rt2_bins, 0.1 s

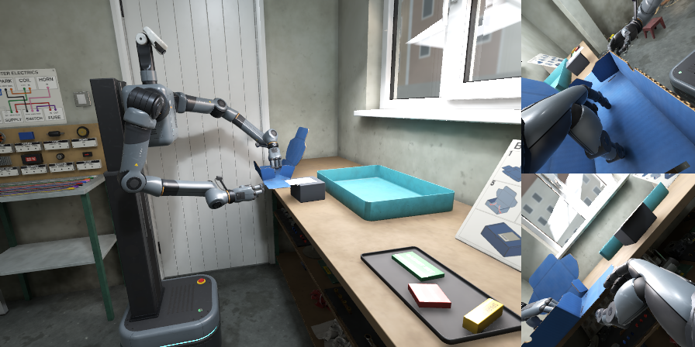R 466 -20 809, 59 80 -4, 80 -59 1, 41, tips 16 18 124, 26 76 124, 6 76 125, -13 40 66. L 620 219 819, 6 -2 -100, 5 100 -2, 48, tips 16 -2 123, 28 -91 125, 6 -44 75, -13 -40 67. Base. Camera 275 -1329 1192, 16 96 -23, 98 -18 -6

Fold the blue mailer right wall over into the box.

0 132 129 117 129 128 128 146 128 128 128 128 128 128 128 128 128 128 128 128 128 128 128 128 128 128 166 128 128 128 128 128 128 128 128 128 128 128 128 128 128 128
